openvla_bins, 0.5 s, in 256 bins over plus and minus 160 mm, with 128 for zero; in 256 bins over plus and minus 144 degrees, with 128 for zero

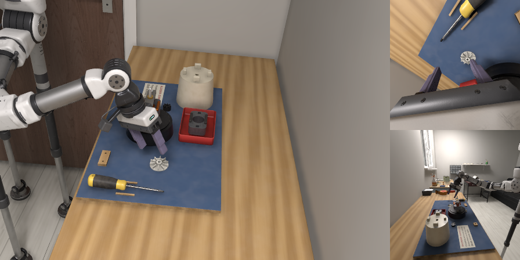R -114 43 1091, 31 77 56, -76 -15 63, 70. Base. Camera 827, 8 -79 -61

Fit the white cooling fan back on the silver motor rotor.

138 144 174 125 97 124 162 128 128 128
